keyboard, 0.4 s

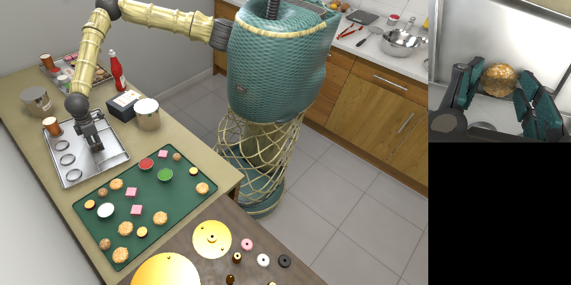R -516 908 793, 0 100 0, 57 0 -82, 55. Base. Camera 938, 2 74 67, 100 -2 0

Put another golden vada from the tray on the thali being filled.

> d7 r26 s6
